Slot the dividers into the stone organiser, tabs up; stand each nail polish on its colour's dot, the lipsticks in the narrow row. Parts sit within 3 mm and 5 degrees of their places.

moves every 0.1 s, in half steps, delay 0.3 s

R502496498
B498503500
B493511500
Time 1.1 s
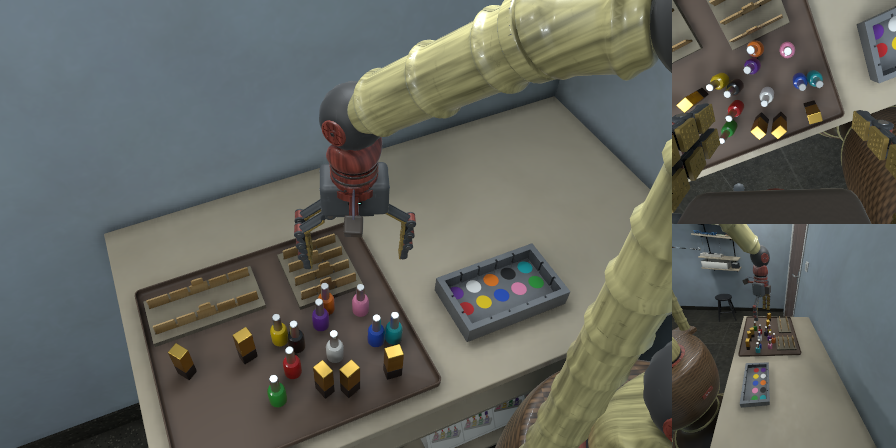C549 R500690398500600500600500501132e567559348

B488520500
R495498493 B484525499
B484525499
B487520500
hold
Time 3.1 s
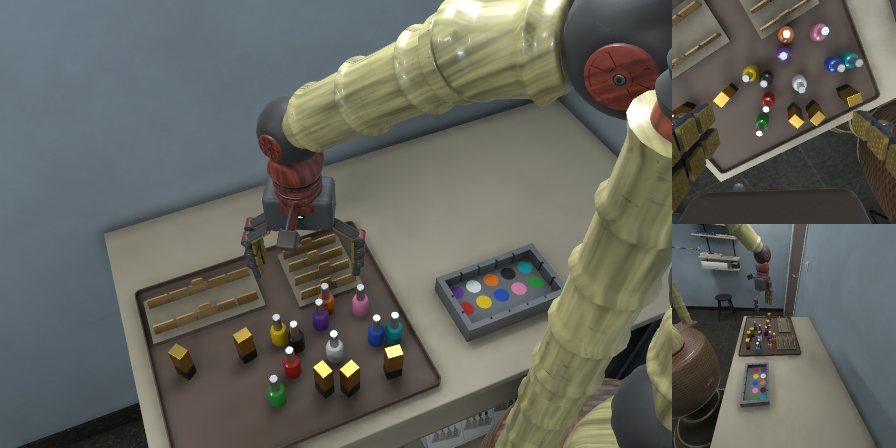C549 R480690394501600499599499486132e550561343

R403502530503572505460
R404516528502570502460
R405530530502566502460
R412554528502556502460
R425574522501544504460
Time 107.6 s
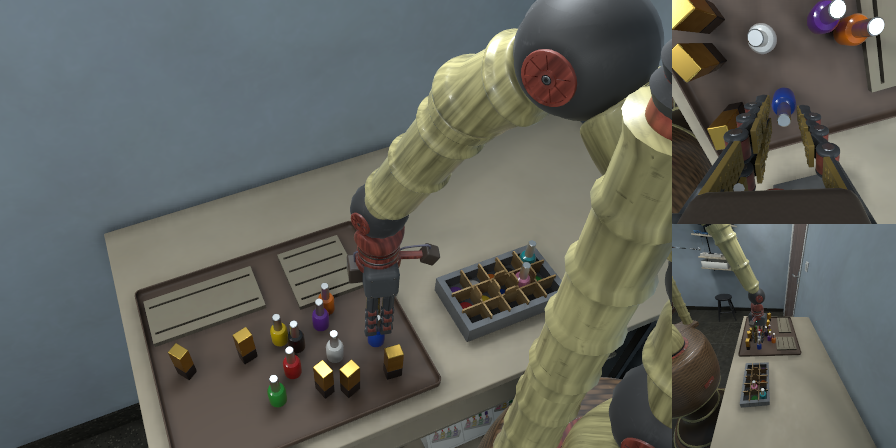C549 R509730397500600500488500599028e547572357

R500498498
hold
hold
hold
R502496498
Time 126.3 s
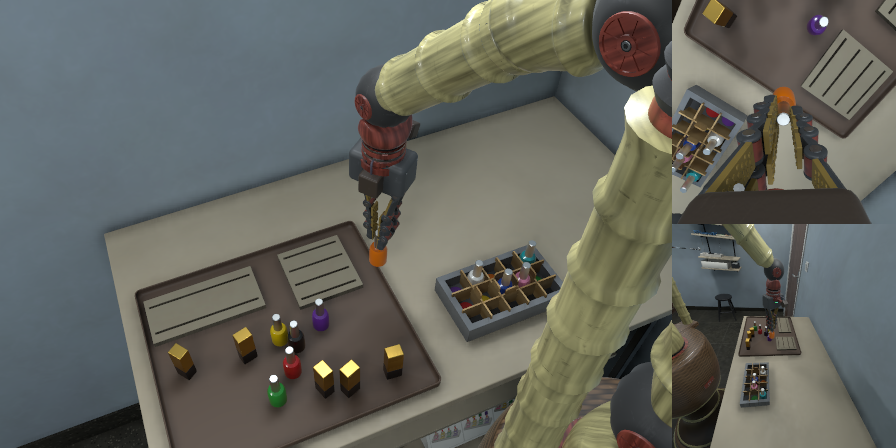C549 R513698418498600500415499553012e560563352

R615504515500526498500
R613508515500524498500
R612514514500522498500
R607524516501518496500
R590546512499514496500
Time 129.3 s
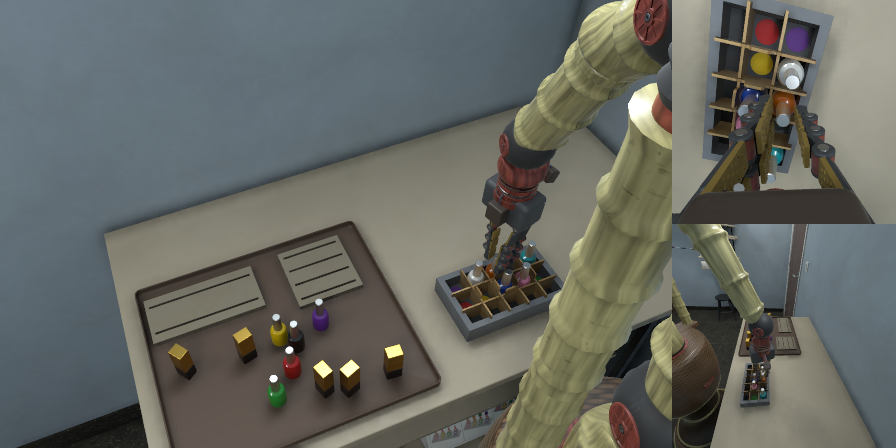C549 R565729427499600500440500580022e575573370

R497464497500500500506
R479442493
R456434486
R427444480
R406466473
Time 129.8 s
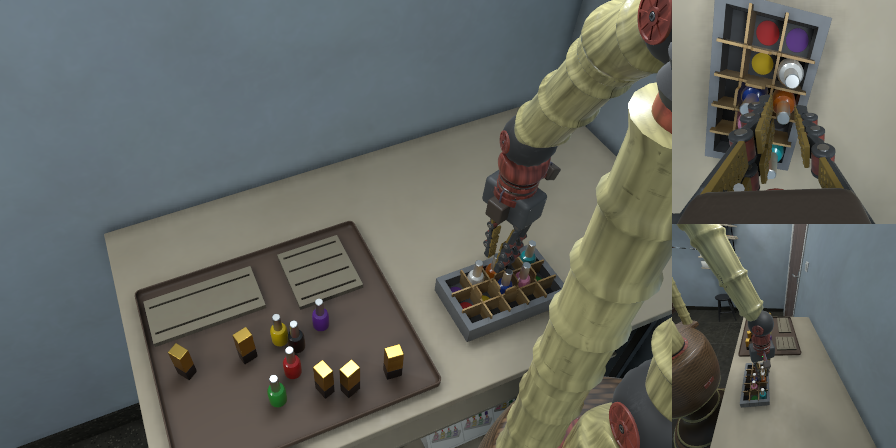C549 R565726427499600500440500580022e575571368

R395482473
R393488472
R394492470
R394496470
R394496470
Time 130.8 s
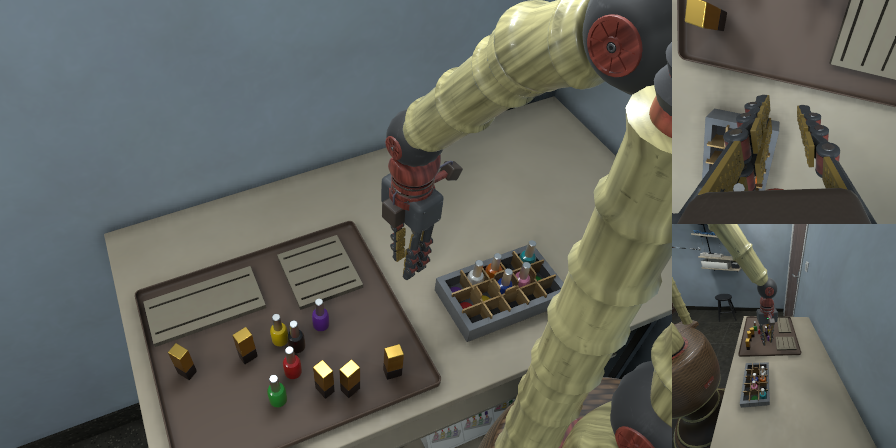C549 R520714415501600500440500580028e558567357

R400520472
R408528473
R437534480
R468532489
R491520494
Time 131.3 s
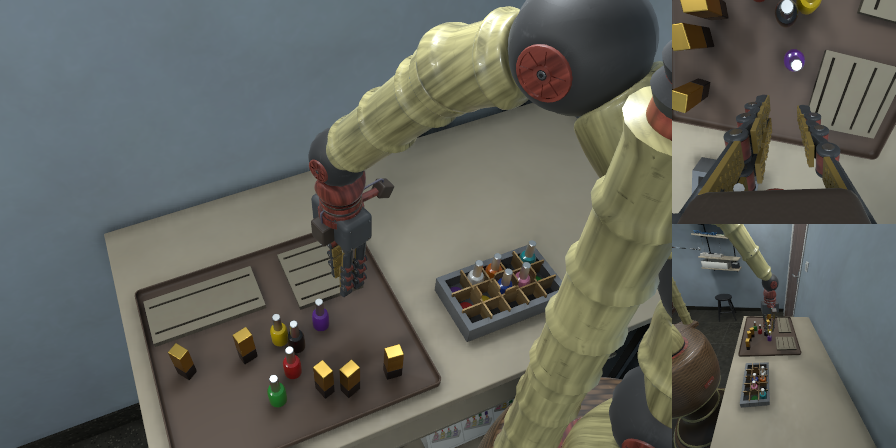C549 R493717408501600500440501580028e544572357

hold
hold
R502496498
hold
R502506498
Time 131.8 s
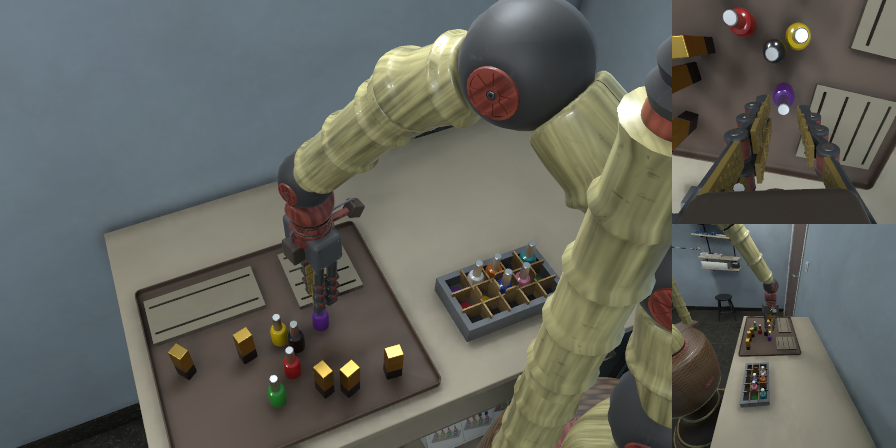C549 R484723405500600500440500580028e537577359

R502520498
R503530497
R500530498
R501522496
R503510497
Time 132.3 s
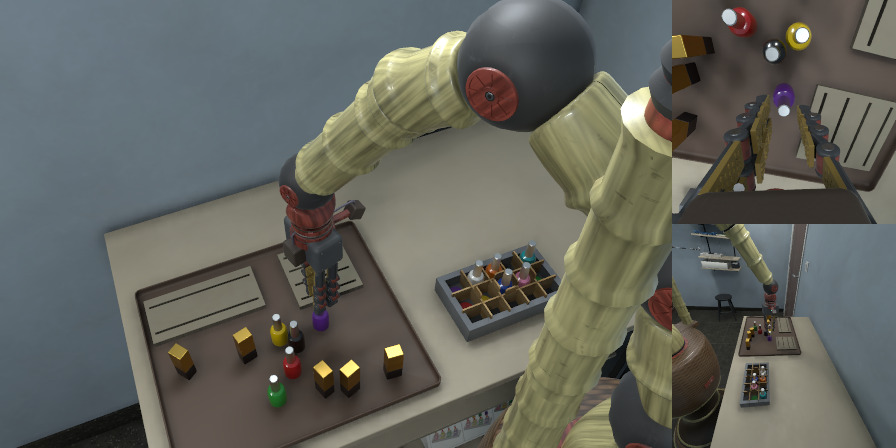C549 R484725405500600499440500580028e536578360

hold
hold
R502496498500500500480
Re490496510
hold
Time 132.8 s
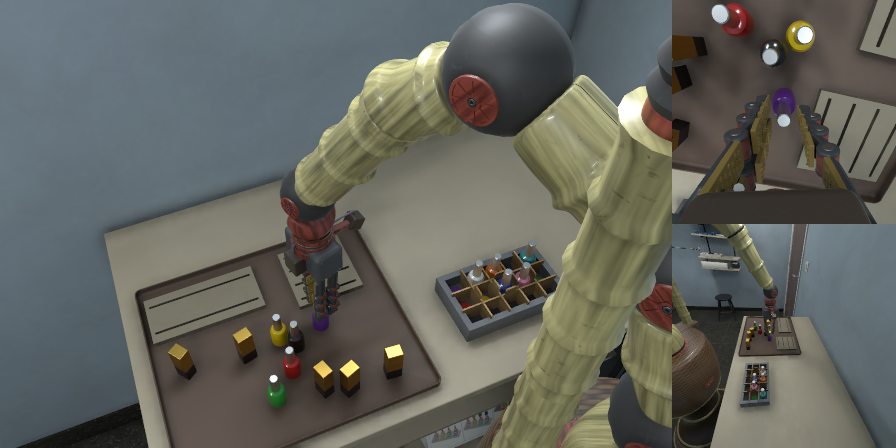C549 R484730405500600500440500580028e534580362

hold
hold
hold
hold
hold
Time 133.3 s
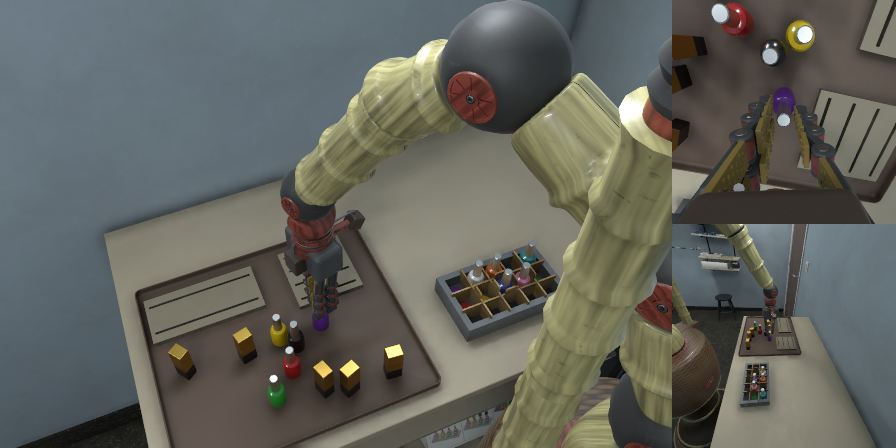C549 R484730405500600499440500580018e533580362

R502496498500500500495
hold
R502492498
R500484498
R500470498
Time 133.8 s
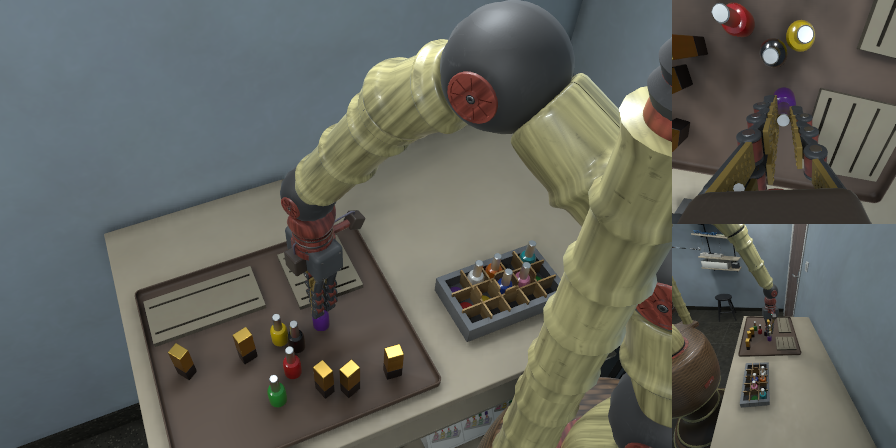C549 R484730405500600499440500580012e533580362

R502456498
R516444502
R539434507
R569442513
R592458518500500500500
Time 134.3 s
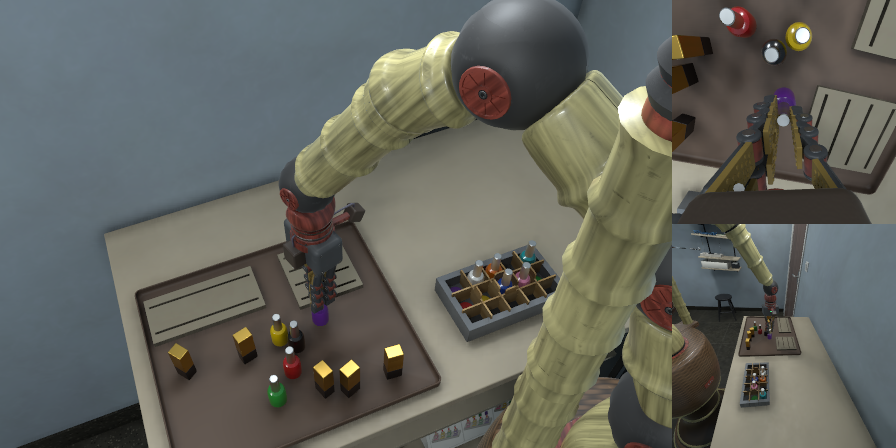C549 R484724405500600500440500580012e535578361

R606478521
R609486524
R610492522
R610494522
R610496520
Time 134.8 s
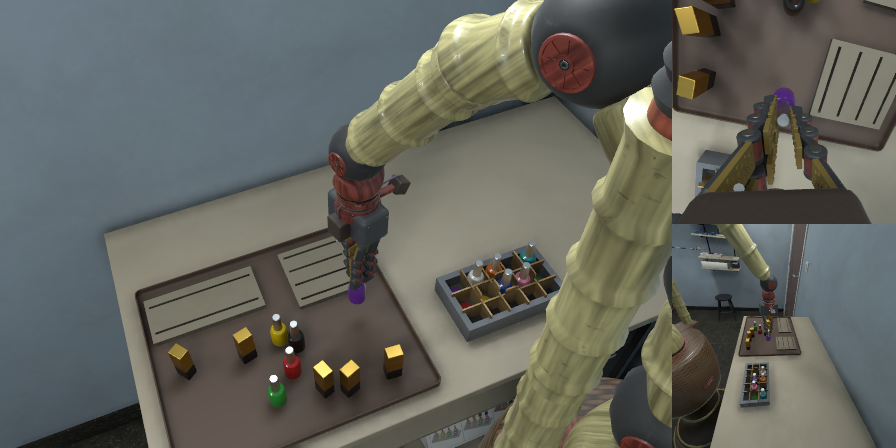C549 R503714410499600499440500580012e549569357

R612498523
R610500520
R608498522
R592498518
R569496513
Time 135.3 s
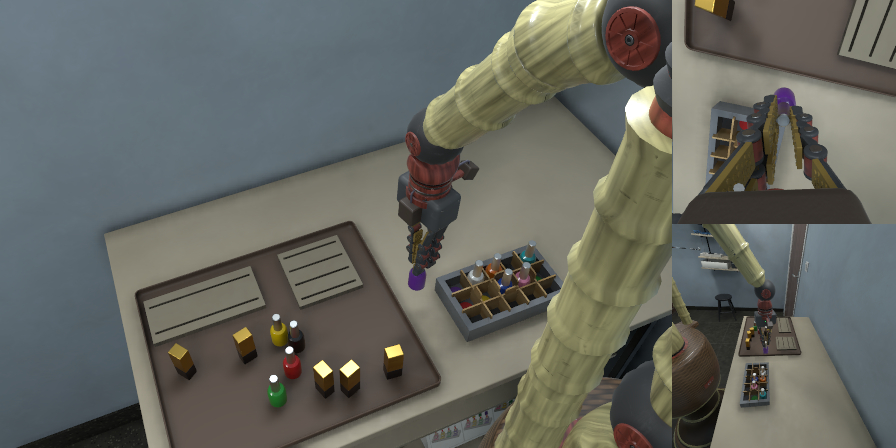C549 R530714416498600499440500580012e562566356

R539498507
R518498502
hold
hold
hold
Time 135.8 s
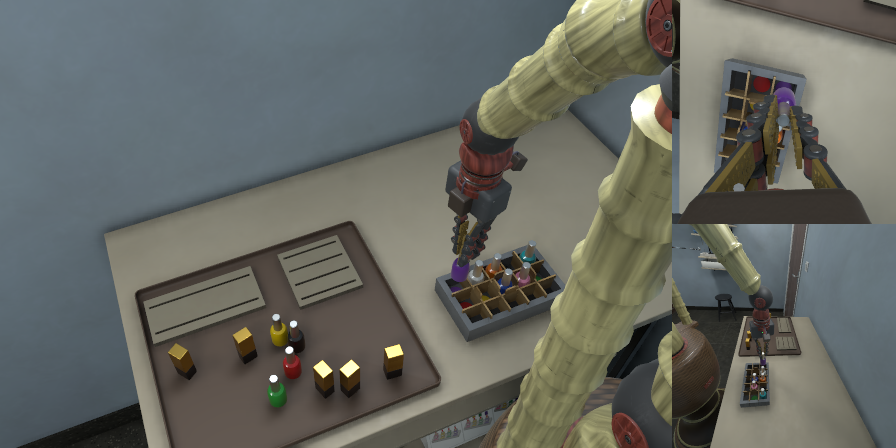C549 R548714420499600499440500580012e570565357

R500512498
R501528496
R501544496
R500548498
R500546498
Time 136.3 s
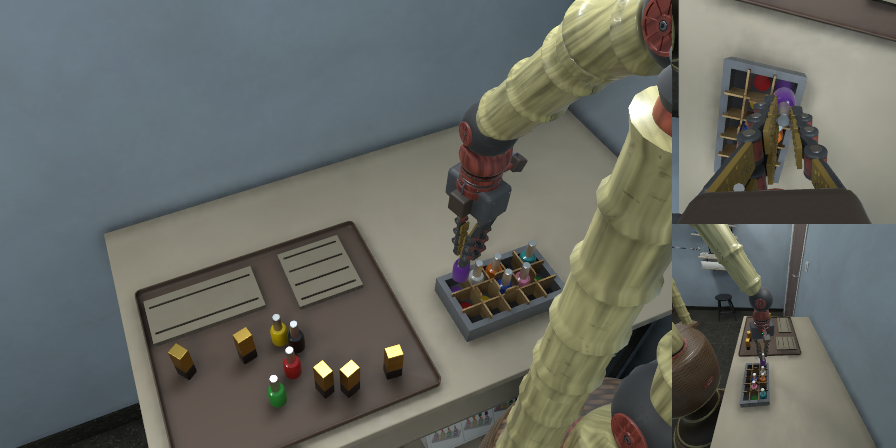C549 R548716419500600499440500580012e570565358

R502536498
R503522497
R503512497500500502510
hold
R503502497500500500500
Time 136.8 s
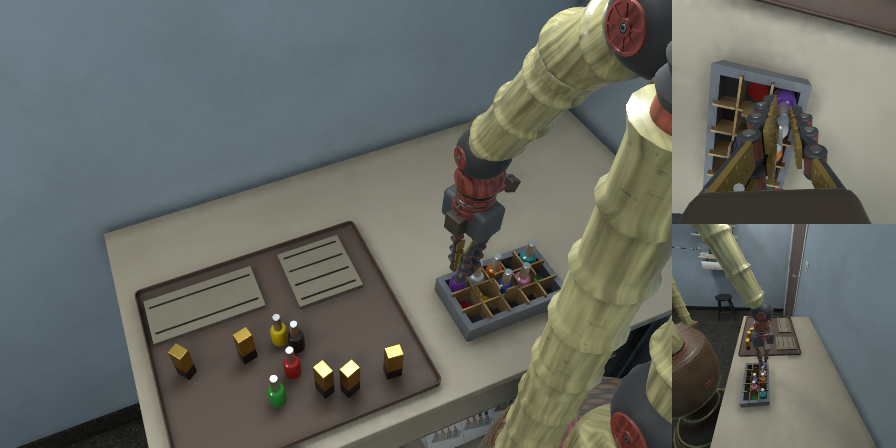C549 R548727420500600499440500580012e567571366

hold
R500498498
hold
hold
hold
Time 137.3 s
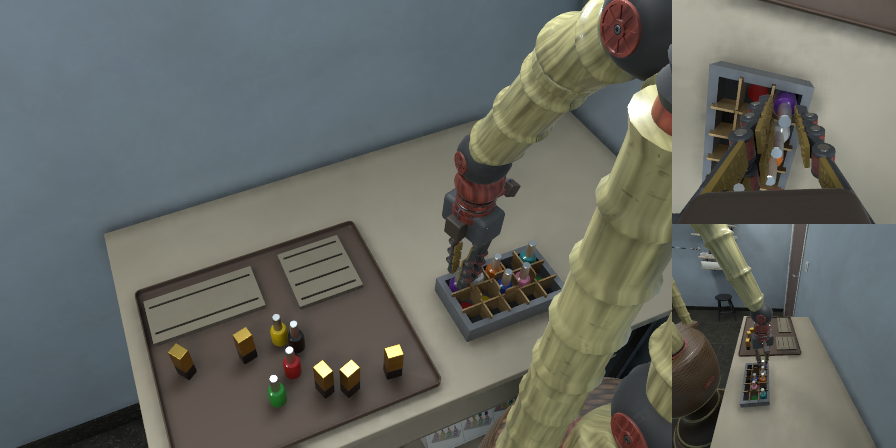C549 R548729419499600499440500580022e567572367

R502482498
R500464498500500500506
R487440493
R468428487500502500500
R438440476500506500500
R415462469500508500500
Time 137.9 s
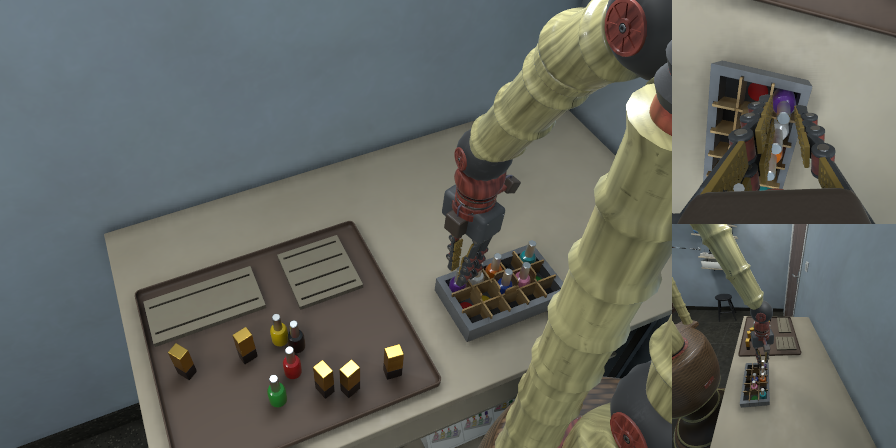C549 R547726420499600499440500580022e567570365

R400486463498508500500
R397494465500510502500
R398498463500512502500
R398496463500512502500
R398496463500512502500
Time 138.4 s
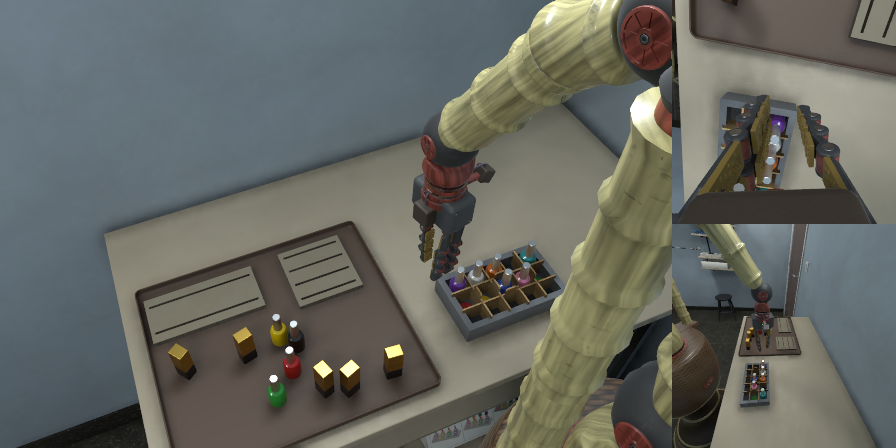C549 R531714414500600500444500583028e563565355

R398498463499512504500
R398498463499512504500
R398498463500512502500
R398500463500512502500
R400506461500510502500
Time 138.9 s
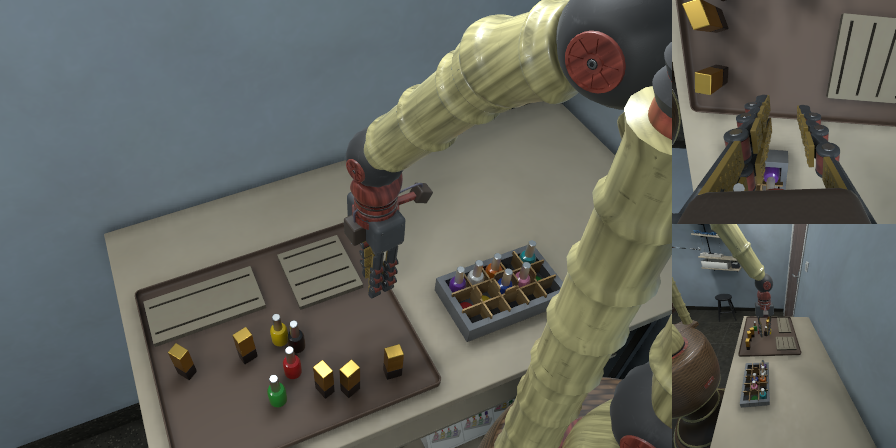C549 R506714405500600500452500588028e552567353

R407520465499508504500
R419534468499506504500
R447540478
R476536489500502502500
R495522495
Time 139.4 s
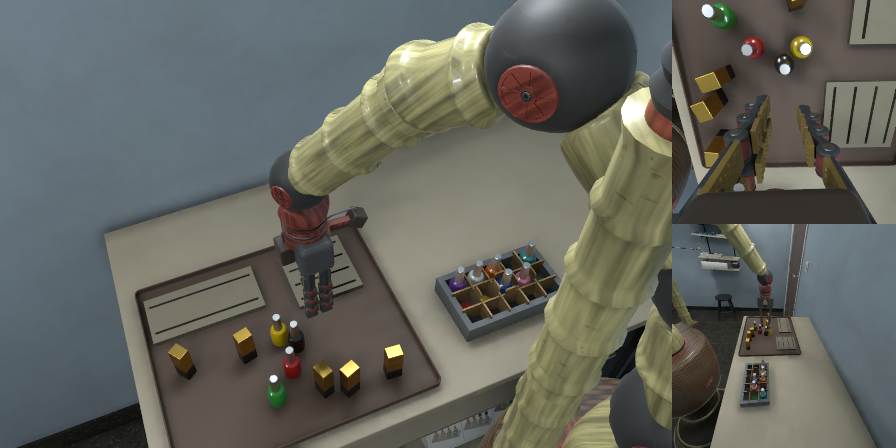C549 R480715397500600501461499592028e539572352

hold
hold
hold
hold
R502512500498500500500
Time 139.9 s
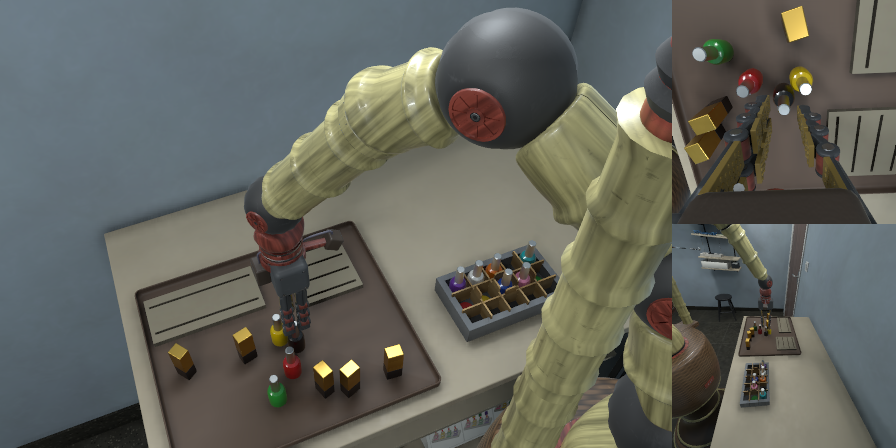C549 R473723394500600500463500593028e532577354

R502526500
R502536498
R502530498
R505516497
hold
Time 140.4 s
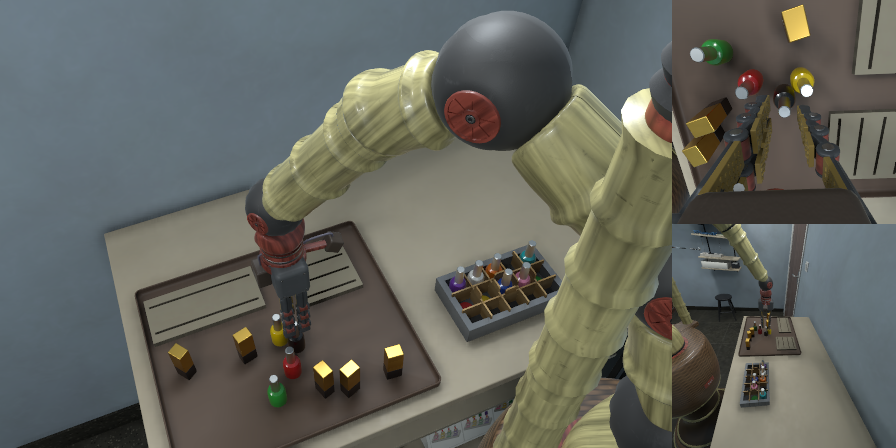C549 R473726394500600499463501593028e530578355

hold
R502496498500500500480
R500498498
hold
hold
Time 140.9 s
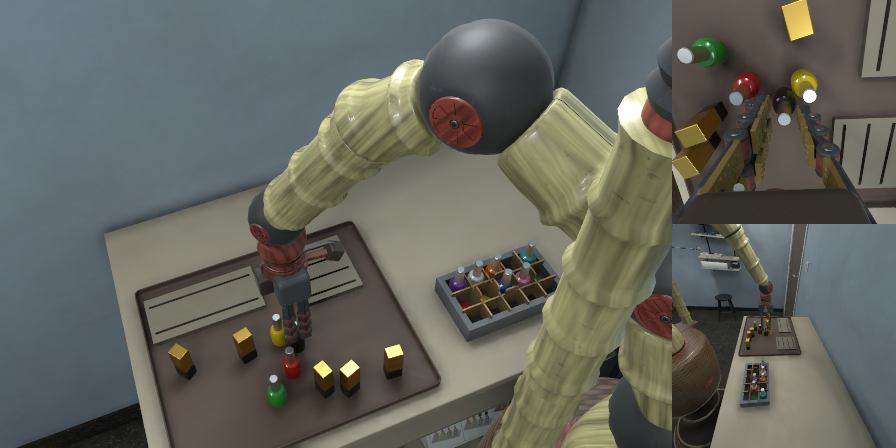C549 R473730394500600499463500593028e528581357

hold
hold
hold
hold
R502496498500500500494
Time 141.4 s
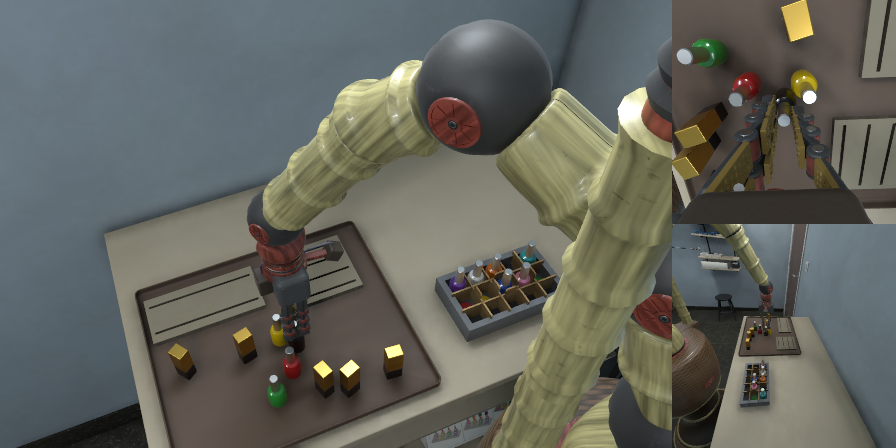C549 R473730394500600499463501593013e528581357

hold
R502494498
R502488498
R502478498
R502462498
R503444497
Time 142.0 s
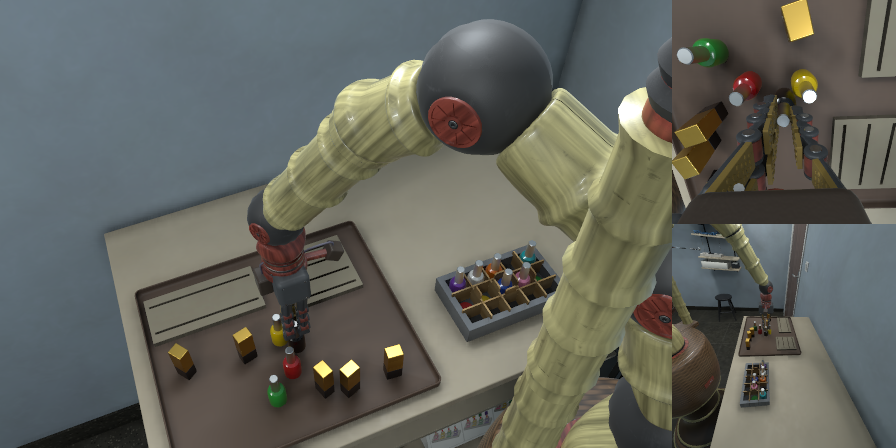C549 R473730394500600499463501593012e528581357

R506420499
R516402503
R536398512
R559410519
R584436529
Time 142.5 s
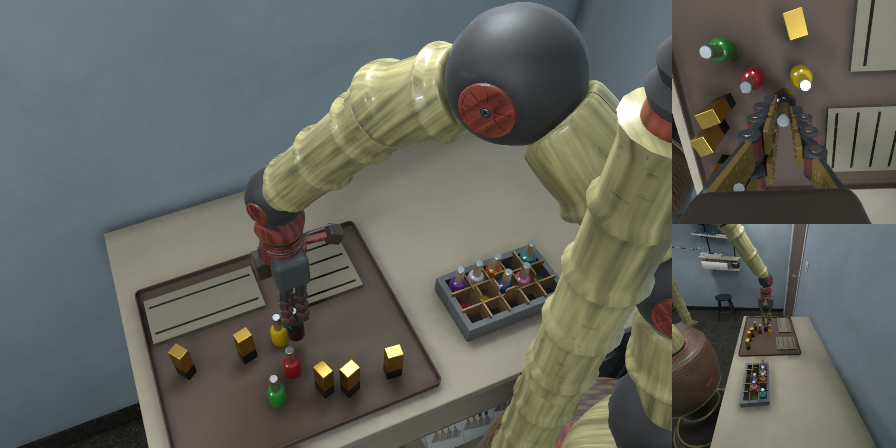C549 R474717394499600499463500593012e533575353

R599464534
R609486536
R611494537
R611498535
R611498537502500498500
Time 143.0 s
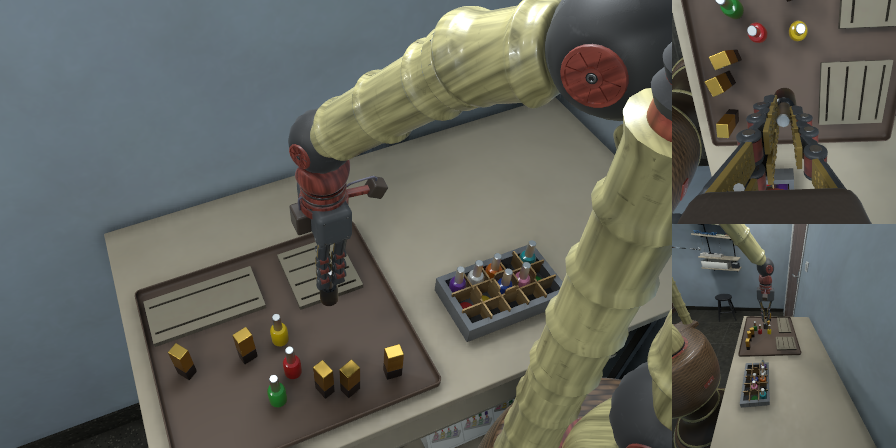C549 R492701401499600499462501593012e550565348

R611496537
R613496537
R613498535
R613498537
R611498537
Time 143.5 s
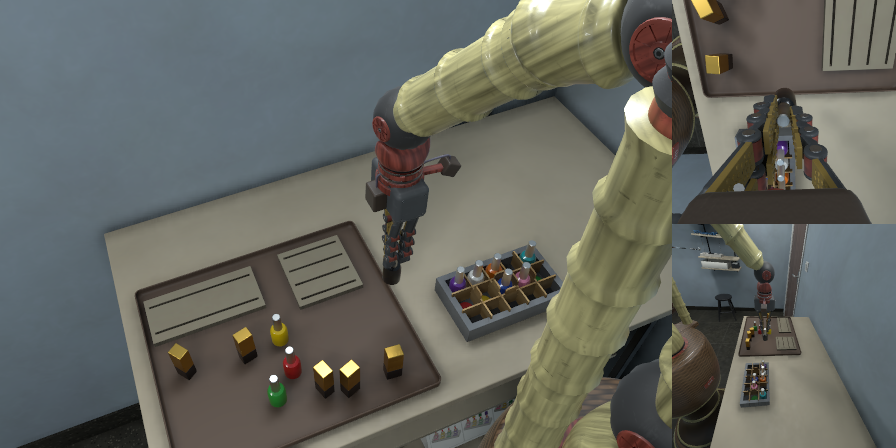C549 R518701411498600499462500593012e562562348

R611498537
R611500535
R613500535
R613502537
R609510536
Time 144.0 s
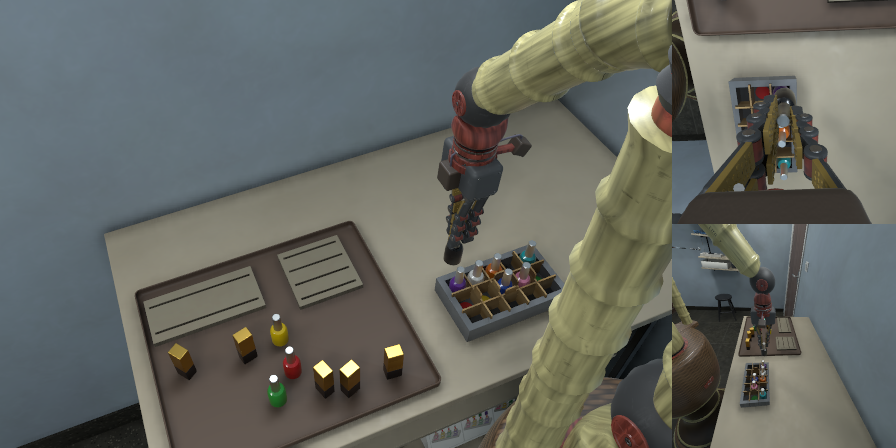C549 R546701420498600499462500593012e572561349

R592532531
R571554522
R541558511
R518546504
R503526497
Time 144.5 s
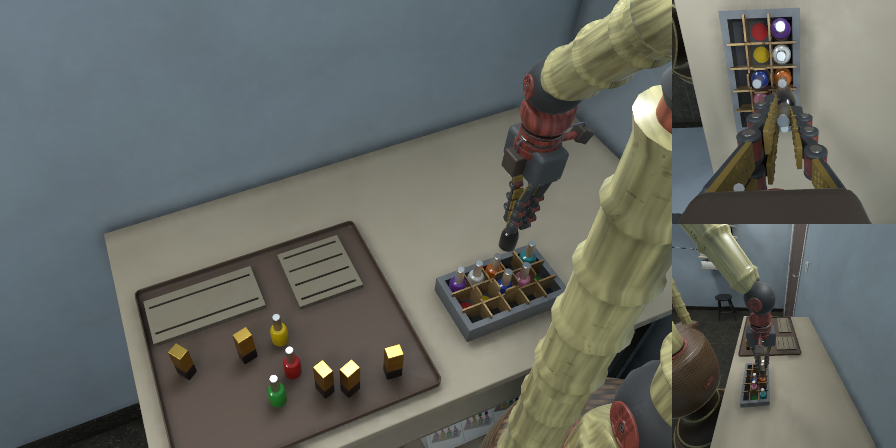C549 R571706429498600499462500593012e579562355

hold
hold
hold
hold
R502512500498502500500
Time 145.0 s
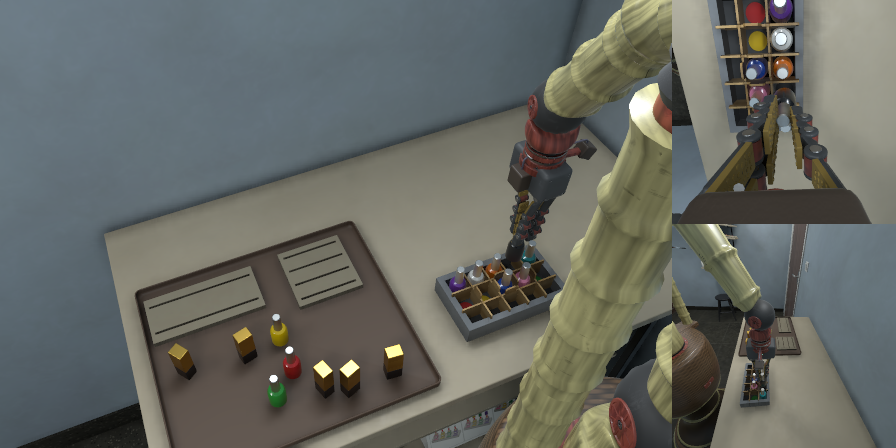C549 R574714430499600500462500593012e580566362

R500528500496502499500
R500546498
R502550498
R503546495
R503534497
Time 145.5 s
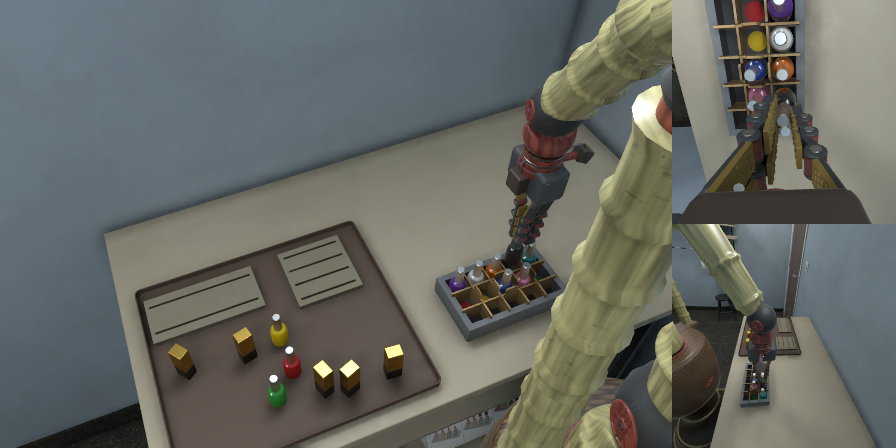C549 R574718430500600498463502593012e580568365

R501524496
R500514498500500500510
hold
R502502498
hold
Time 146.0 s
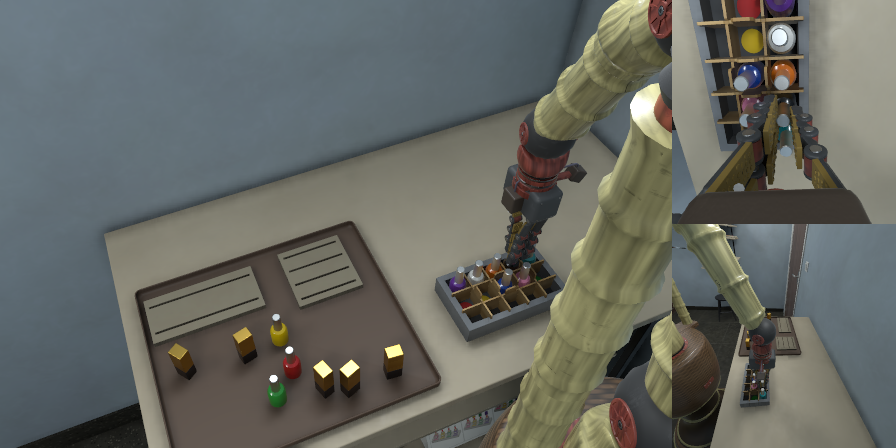C549 R574728430500600498463502593012e579573373

hold
hold
hold
hold
hold
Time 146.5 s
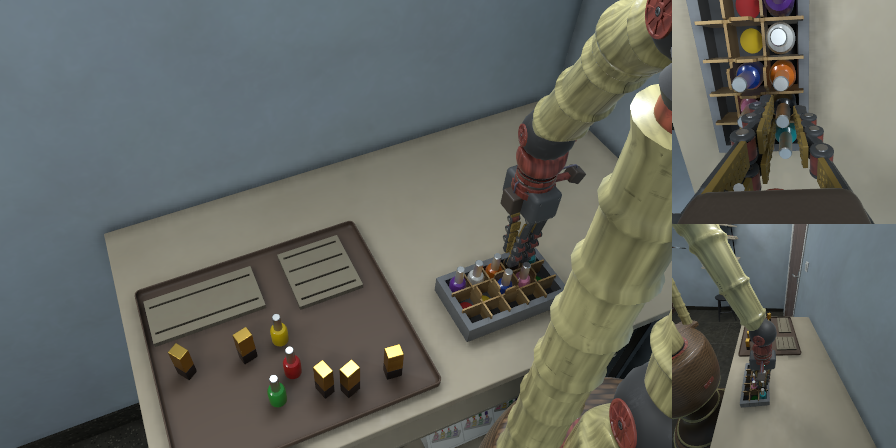C549 R574729430500600497463502593022e579574373

hold
R502482498
R497464495500500500506
R477446485
R450444468
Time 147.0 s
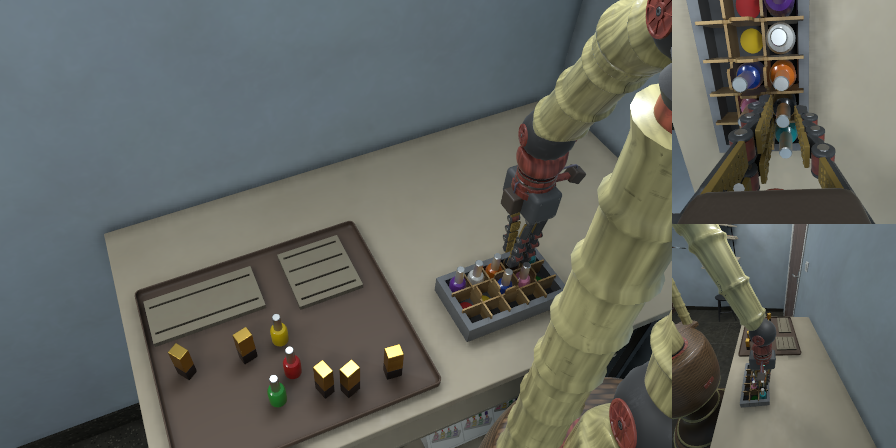C549 R574729430500600497463502593022e579574373

R424458454
R410476445
R402488443
R401492445500500502500
R402496443
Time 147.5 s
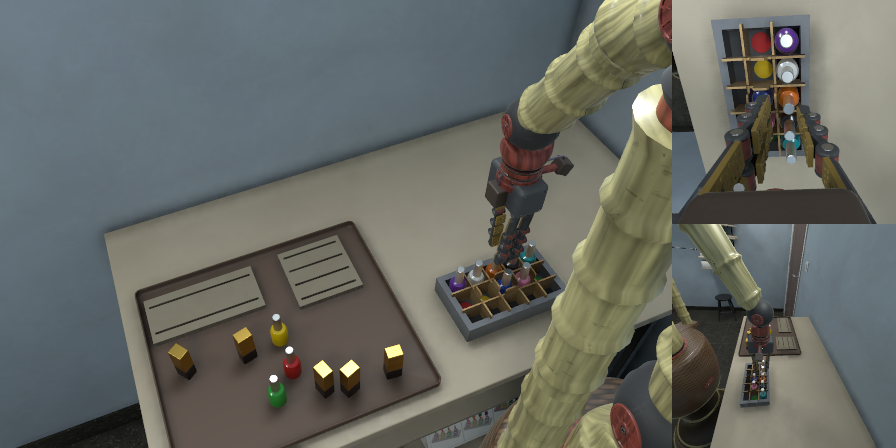C549 R563718424500600498463502593028e576567363

R402496441
R400496441
R400498441
R400500441499500504500
R402498441
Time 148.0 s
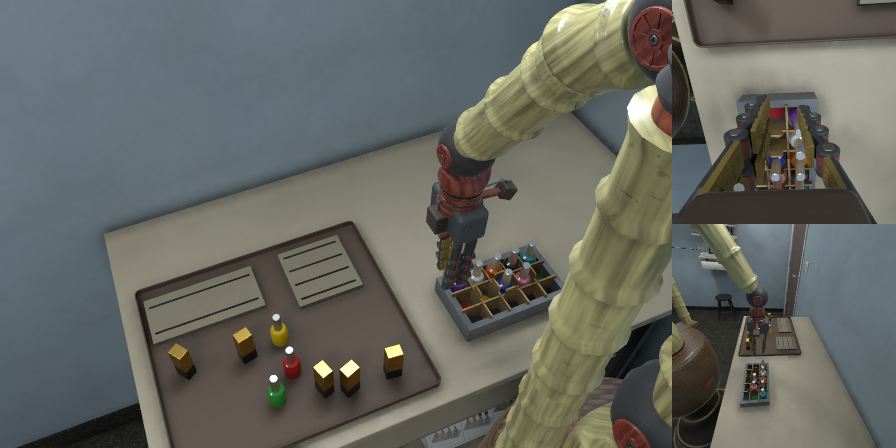C549 R538717410501600499463502593028e567565355

R402498441
R402498441500500502500
R400498441
R400498441
R400498443499500504500
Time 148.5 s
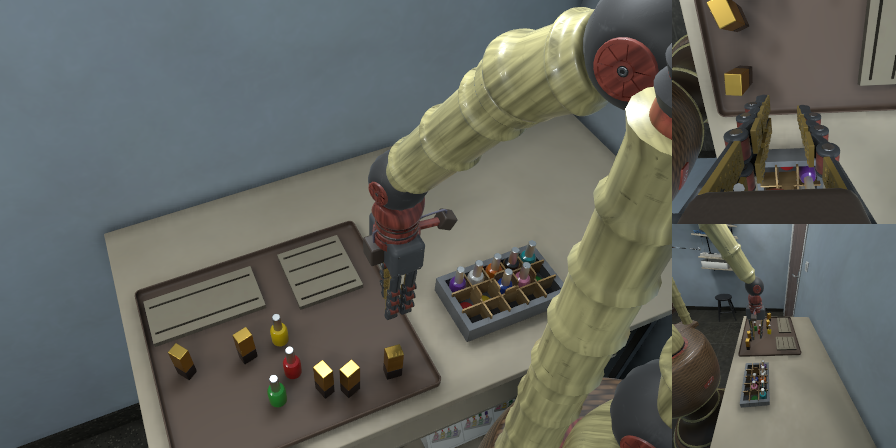C549 R513717396501600499463501593028e557566349

R402500443
R402502441
R403506440500500502500
R404512442
R409516447
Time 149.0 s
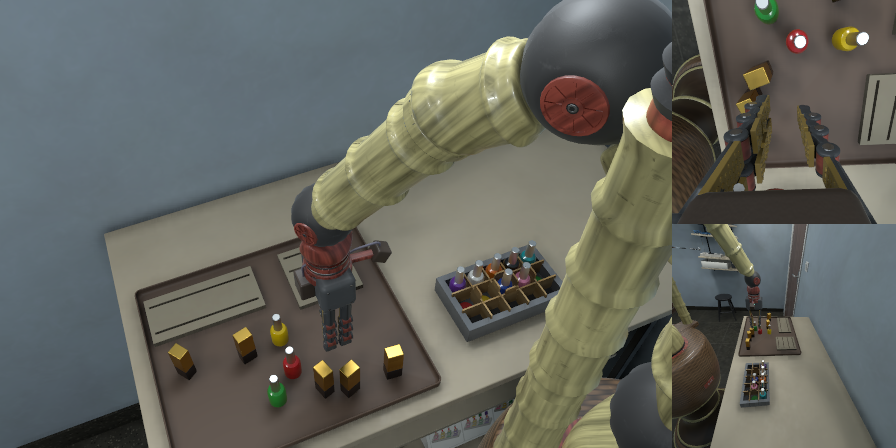C549 R488717382501600500463500593028e545568345

R435522461
R462522475
R486516489
hold
hold
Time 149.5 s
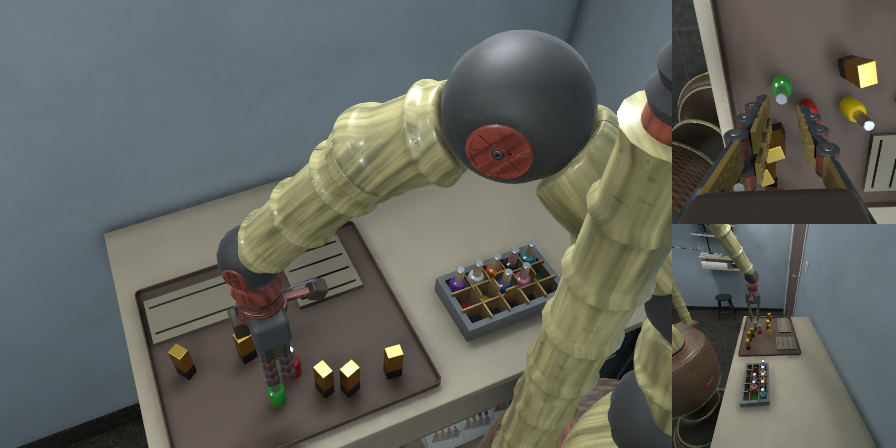C549 R467722370501600500463500593028e531574342

hold
R501512496
R501526496
R503534497
R502528498
